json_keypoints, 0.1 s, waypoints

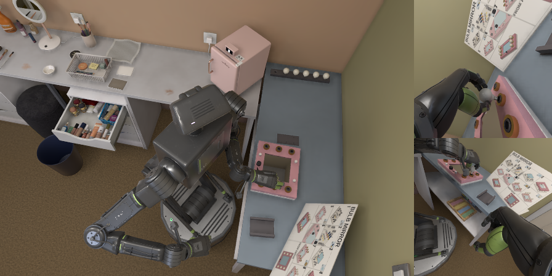R 236 -245 119, -18 20 -96, 65 76 4, 26, tips 15 18 124, 15 75 126, 6 43 74, -10 40 66, -21 39 59. L 350 189 97, 29 58 -76, -89 -12 -43, 29, tips 14 -25 124, 24 -69 125, 6 -70 125, -10 -43 56, -22 -42 51. Base. Camera 406 -414 1441, -31 38 -87, 78 62 0
{"right": {"points": [257.6, -268.7, 234.4, 220.7, -262.1, 118.1, 251.1, -227.0, 119.7], "thumb": [14.8, 17.9, 124.3], "index": [15.0, 75.4, 125.7], "middle": [6.4, 43.3, 74.0], "ring": [-9.9, 39.7, 65.7], "little": [-21.0, 39.2, 59.4]}, "left": {"points": [315.3, 119.9, 188.4, 328.3, 186.5, 86.4, 372.3, 192.4, 107.8], "thumb": [13.9, -25.1, 123.7], "index": [23.8, -68.7, 124.8], "middle": [6.3, -70.3, 125.2], "ring": [-10.2, -43.0, 56.2], "little": [-22.0, -41.9, 50.5]}, "base": [0.0, 0.0, 0.000]}

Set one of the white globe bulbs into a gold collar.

{"right": {"points": [257.3, -268.3, 234.6, 220.3, -262.1, 118.2, 251.0, -226.6, 119.8], "thumb": [14.8, 17.5, 124.3], "index": [15.0, 75.1, 125.7], "middle": [6.4, 43.4, 74.2], "ring": [-9.9, 39.8, 65.8], "little": [-21.6, 39.2, 59.0]}, "left": {"points": [316.8, 119.5, 179.7, 335.1, 187.0, 80.7, 366.7, 191.2, 95.6], "thumb": [13.9, -34.1, 121.7], "index": [22.7, -64.9, 123.9], "middle": [6.1, -64.8, 122.8], "ring": [-9.7, -41.7, 56.8], "little": [-21.6, -41.9, 50.4]}, "base": [-0.1, 0.0, 0.000]}
